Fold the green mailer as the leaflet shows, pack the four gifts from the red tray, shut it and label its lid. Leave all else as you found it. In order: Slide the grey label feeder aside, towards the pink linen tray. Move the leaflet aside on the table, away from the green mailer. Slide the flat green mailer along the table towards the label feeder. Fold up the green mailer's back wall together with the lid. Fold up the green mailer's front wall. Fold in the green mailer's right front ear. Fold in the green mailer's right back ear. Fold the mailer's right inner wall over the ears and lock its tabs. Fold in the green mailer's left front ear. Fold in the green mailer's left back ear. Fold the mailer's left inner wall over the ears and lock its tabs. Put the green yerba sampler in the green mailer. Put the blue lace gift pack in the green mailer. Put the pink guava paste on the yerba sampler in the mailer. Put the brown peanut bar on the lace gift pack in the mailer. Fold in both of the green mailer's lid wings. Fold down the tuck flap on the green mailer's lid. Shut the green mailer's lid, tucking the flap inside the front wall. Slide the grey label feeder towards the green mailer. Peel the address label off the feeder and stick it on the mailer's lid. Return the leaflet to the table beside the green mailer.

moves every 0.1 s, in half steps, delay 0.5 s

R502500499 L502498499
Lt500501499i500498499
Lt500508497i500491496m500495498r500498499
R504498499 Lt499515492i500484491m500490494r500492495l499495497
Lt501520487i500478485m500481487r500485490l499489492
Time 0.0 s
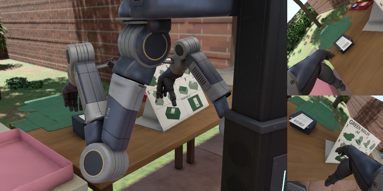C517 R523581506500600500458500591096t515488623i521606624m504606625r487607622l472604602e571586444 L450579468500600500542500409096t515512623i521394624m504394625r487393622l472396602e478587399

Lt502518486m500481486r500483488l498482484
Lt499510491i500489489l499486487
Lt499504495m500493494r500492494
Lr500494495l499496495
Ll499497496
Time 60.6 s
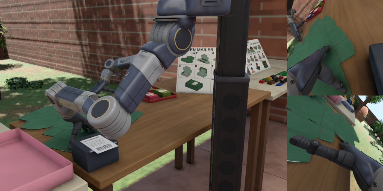C517 R435625628493600493429491431096t623505534i526641600m512655600r483642601l462622587e523560622 L438620497492599487464485408096t517518621i525356596m503341594r480355598l463379589e478567423

R485508414483514520500m498503496 Li501500500m509502504
R494490416483510520500m508508491e555552466 Li500499499m509504505r501503503
R505468438484502519500i501504496m512510489e544532478 Lm509505507
R506472464490498513500i501504495m512509488 Li500499499m508508510
R504488481i503504495m512506491
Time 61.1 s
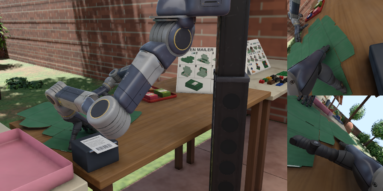C517 R430629619474593476431464437096t623505534i526641600m496649606r483642601l462622587e522568615 L437621497492599486464484408096t519519621i526354594m502340593r479354596l463380589e478567423

R502496487500496503500i507504495m512500498
Ri509503496m510496505 Lm499507510
Ri510502496m505490511 Li500500499m498508510
Ri510502496m495491511
Ri510502496m491496506 Li500499499
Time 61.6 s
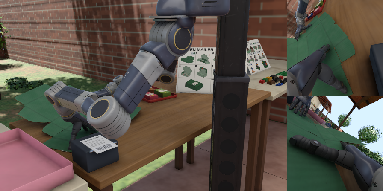C517 R429625606461586467433449446096t623505534i524642599m505658595r483642601l462622587e532576609 L437620497493599487465485408096t519519621i527353592m505339592r481354595l463380589e478568423

Ri508501498m492502499 Lm501508510
Ri505500500m496503496 Lm503507510
Ri502499502m498502497
Ri500499502m499502498
Ri499500501
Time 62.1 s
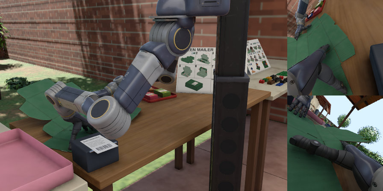C517 R429625606460585466433448446096t623505534i528642599m509649606r483642601l462622587e532576609 L437620497493599487464485408096t518519620i527352591m503340592r480354596l463380589e478568423

Ri499503497
Ri501504495
Ri504504495m500500499
Ri507504495
Ri510504495m501503496
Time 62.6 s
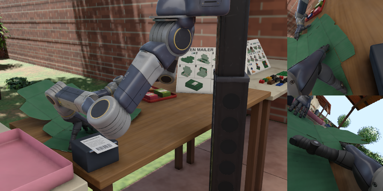C517 R429625605460585466434448446096t623505534i526638603m504654602r483642601l462622587e532576609 L437620497493599487464485408096t518519620i527352591m503339592r480354596l463380589e478568423

Ri511504495m501503495
R499498493501496502500i511503495m501504495
R487488485498480504500i510503495m501502497 L502530493
R477474475496462508500i508503495m500501500 L502532493
R494464471500456506500i505504495m500498503 L502536493
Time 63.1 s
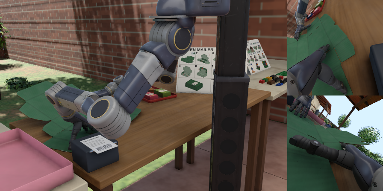C517 R429625605460585466434448446096t623505534i525639602m504652603r483642601l462622587e532576609 L437620497493599487464485408096t518519620i527352591m503339592r480354595l463379589e478567423

R523460475503458500500i500505495m499497504
R547460478509462498500i494505495 L504536492m501507510l499497497
R560462478513470494500i491505495e535488526 Lt497494502
R574472476517486483500i491504494 Lm502507510
R586482472516502473500i496504495
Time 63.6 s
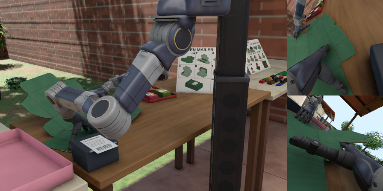C517 R427620602465583456448444436096t623505534i531639603m505656599r483642601l462622587e521571612 L437621497493599487464485408096t519520620i527352591m504339592r480354595l463379589e478568423

R586490469517512467500i504504495 Lm503507510l500501501
R576498470518518466500i511504496e582508501 Lm503507510
R556504474516516473500i511504496
R537508479513510478500i511503495
R524512485510508481500i511502497
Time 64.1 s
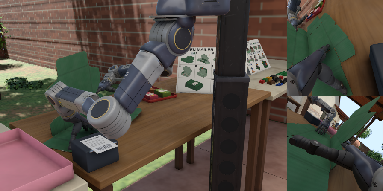C517 R446613596485591461454458422096t623505534i518642598m504653602r483642601l462622587e534570616 L438621497492599487464485408096t517521619i527352591m504340593r480354595l462377585e478568423

R520516486509508482500i510494506
R517518486508506485500i506489512
R512518487508506485500i499490512
R509516489507502489500i493491512
Ri488491511
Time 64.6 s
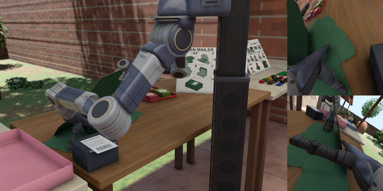C517 R461614591504597474435483426096t623505534i529648590m504653602r483642601l462622587e549571616 L438621497492599487464485408096t517521619i527352591m504340593r480354595l462378587e478568423

R491502502506492500500i488491511
R476486512505488506500i489490511m502499501
R463482524503486510500i494490511
R454482529503484513500i503490511e456476522
R448490528504482515500i510491509m500501500e451476520
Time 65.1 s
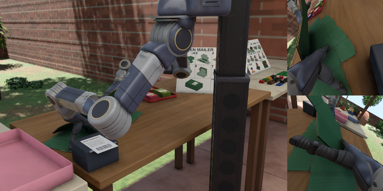C517 R464616589510597476430490429096t623505534i528649590m503654602r483642601l462622587e551572615 L438621497492599487464485408096t517521619i527352591m504340593r480354595l462378587e478568423

R447498527506484516500i510493507e451482513
R450502524507486515500i510498502e455484509
R454502523508488512500i510504495
R461502522508490509500i507508490m500500499
R468504521508492506500i501508491
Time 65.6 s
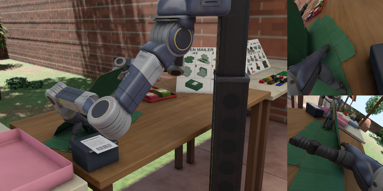C517 R456612594503597478439484422096t623505534i520638603m505653603r483642601l462622587e544569618 L438621497492599487464485408096t517521619i527352591m504340593r480354595l462378587e478568423

R473506518508494504500i493510489m500500499
R476506515507496502500i490504496
R482506513i489500501
R488508508503498500500i489494507
R491508505i494493508
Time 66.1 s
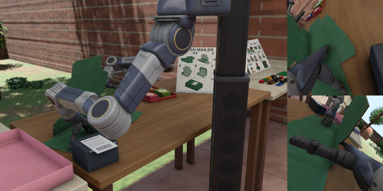C517 R443612602494599484452483414096t623504534i533641599m505653602r483642601l462622587e530563621 L438621497492599487464485408096t517521619i527352591m504340593r480354595l462378587e478568423

R491506505503500500500i503493507
R493506504i510499502
R493508504i511502498
R491510502i511503496
R493510504502500499500i511503495
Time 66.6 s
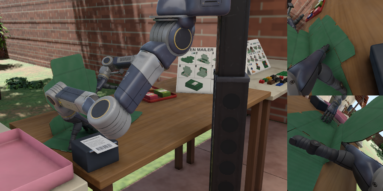C517 R439614605494599488454486412096t623504534i517641599m505653601r483642601l462622587e524561621 L438621497492599487464485408096t517521619i527352591m504340593r480354595l462378587e478568423

R494506502i507504495
Ri500504495
Ri491505495
Ri490505494
Ri490499501
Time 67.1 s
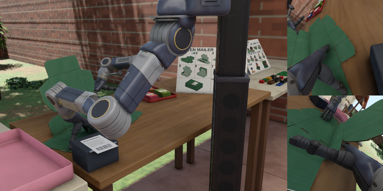C517 R437616607494599488454487412096t623504534i532639602m505653601r483642601l462622587e522561621 L438621497492599487464485408096t517521619i527352591m504340593r480354595l462378587e478568423

Ri498496505
Ri501495506
R499502496i505495506
Ri506494506
Ri507495505
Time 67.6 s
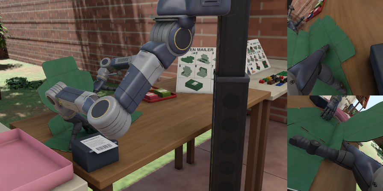C517 R437617607494599489454487412096t623504534i524646594m505653601r483642601l462622587e522561621 L438621497492599487464485408096t517521619i527352591m504340593r480354595l462378587e478568423

Ri506499501
Ri503502497
Ri497504495
Ri492505495 Lm500503505
R502494512506502498500i490505495 L499520496492502496500t499497501m500501502r500501502
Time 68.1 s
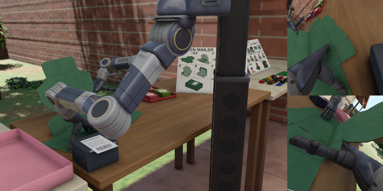C517 R437617607494599489453487412096t623504534i528638603m505653601r483642601l462622587e522561621 L438621497492599487464485408096t517521619i527352591m504340593r480354595l462378587e478568423

R506484535515504493500i495505495 L496498501495498497500t501500500m501500500r500500501
R514472557524508488500i501502498e506460529 L494468505502494496500t500501500i500499499m501500500r500500499e487486498
R522462570530512483500i504499501e510448533 L494434505510492494500t499501500m499500500e489482491
R535452575534516479500i504499501e511444532 L500424500516492494500t499497502i498508510m499517519r503514513l503504504e497486487
R541446573536518477500i502498502e510442531 L503438497518494493500t499494503i496520522m499531527r505523518l506510510
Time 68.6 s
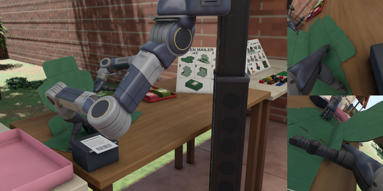C517 R437616608495599490453489412096t623504534i524642600m505653601r483642601l462622587e522561621 L438621497493599487464485408096t517520619i527352591m504340593r480354595l462378587e478568424

R544444562533520477500 L503462497513496494500t499494503i495531527m499532524r505527518l508514513
R547442549530520477500 L500484497t499495502m500529515r504521510l505510509
R546446532523516481500i500499501 Lt499497501i498520512m500522507r502511505l503505504
R543456516515512487500 L502500499501500502500i499512506m500516504r501509503l502505503
R529472504509508492500 Li499509504m500511501
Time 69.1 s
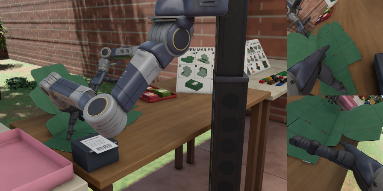C517 R444606628513598518444522420096t623504534i526642599m505653601r483642601l462622587e525548630 L437607498499600497469497405096t517518621i525361602m504355610r483366610l465382591e477565421

R516488500 L502500499500500500500t500499500r500505501
R506496498 Lm500503500
hold
hold
Lm500501500
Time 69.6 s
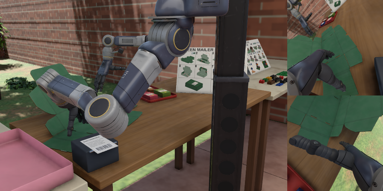C517 R456593636530589533438545435096t623504533i526640600m505653601r483642601l462622587e531538634 L436604498500600500470500405096t515513623i521391623m504390625r487391621l472396602e478565420

hold
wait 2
R503500497
hold
R503498497
hold
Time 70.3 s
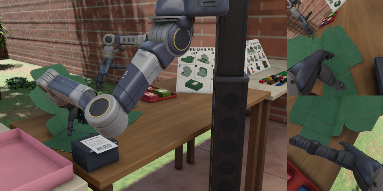C517 R457592636531589533439545435096t623504533i526640600m505653601r483642601l462622587e531537634 L436605498500600500470500405096t515512623i521394624m504394625r487393621l472398604e478565420

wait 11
B498500498
B488497488
B472494472
Ll500498499 B460492459
B456492455
B460492460
B473494474
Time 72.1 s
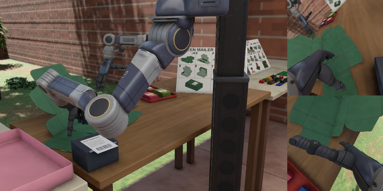C517 R458592636531589533438545436096t623504533i526640600m505653601r483642601l462622587e535538634 L437605499500600500470500405096t515512623i521394624m504394625r487393621l472398603e479565421

hold
R485504497500500497500
hold
hold
hold
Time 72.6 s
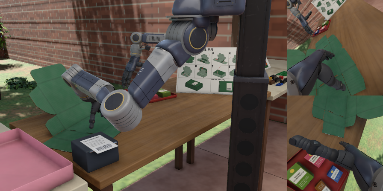C517 R501592648535590528429544445096t623504533i526640601m505653601r483642601l462622587e574538635 L460604515499600500456499410096t515512623i521394624m504394625r487393621l472396602e488565432

hold
hold
R497500497
hold
hold
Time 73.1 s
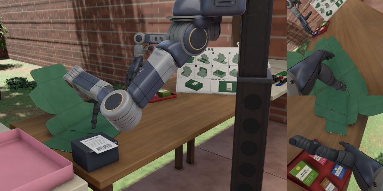C517 R499593648536589528430546445096t623504533i526640601m505653601r483642601l462622587e573538635 L458605516501600500456500410096t515512623i521394624m504394625r487393621l472396602e488565432

hold
hold
hold
hold
hold
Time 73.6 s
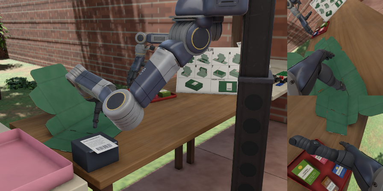C517 R500592648536589528429545446096t623504533i526640601m505653601r483642601l462622587e573538635 L459605516500600500456500410096t515512623i521394624m504394625r487393621l472396602e488565432

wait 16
R511498475501504502500 L489498493501496502500t500489501i500505501m500506500r500505500l500503502
R520498449501508502500 L474496488501494504500t500482501i500512501m500513500r500512500l500509505
R531498422503514500500 L463496484502490509500t499483501i500513501m500513500r500512500
R537500401503518500500e542512494 L456496485503488510500t499492500i500512500m500513500r500512500l500509504
R538500390503520500500 L444496487503486510500m500506500l500508503
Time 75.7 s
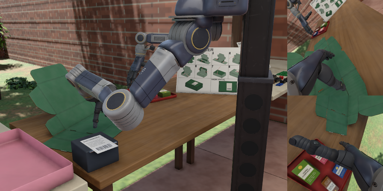C517 R500592648536589528429545446096t623504533i526640601m505653601r483642601l462622587e573538635 L459605516500600500456500410096t515512623i521394624m504394625r487393621l472396602e488565432

R537500385502522499500 L438496489505484512500t500491500m500502500r500507500
R534502382499524498500 L438498498505484512500t500497500i500503500m500503500r500503500l500505501
R531502382499526498500 L437498506505484512500t501493500i500504500m500502500r500505500e485490510
R527502383500526497500 L445500518503490510500t501486499i500510500m500506500r500503500e479486518
R523504381500526497500 L456504532504494507500t500499500i500502500m500501500e476490528
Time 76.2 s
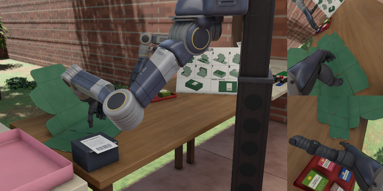C517 R507593630538589525423546455096t623504533i526640601m505653601r483642601l462622587e584541633 L449604513494600501463499407070t515494624i521409625m504410625r487408621l472406607e488564431

R517504381499526496500 L478510548504500505500t500505500m500502500
R514504381498528494500 L499516558
R509506380498530494500e408530484 L513518562501504502500
R503506380498530494500e395534471 L518518561501506502500
R494508382497530490500e375514464 L521518559503506500500
